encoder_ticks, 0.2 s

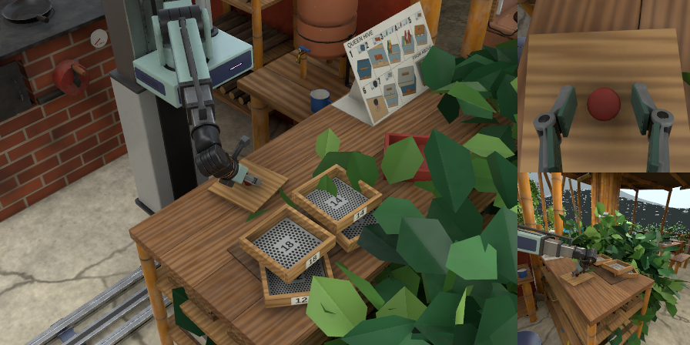R joints 31 77 59 50 31 -104 49, 498 -141 858, -11 65 -75, 99 17 0, 56. Torso joints 671. Base. Camera 1552 -1044 2082, -56 50 -66, 69 72 -4
2405,2920,59,50,2400,864,2607,56,671,0,0,2048

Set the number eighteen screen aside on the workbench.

2405,2921,58,50,2400,863,2607,56,671,0,0,2048
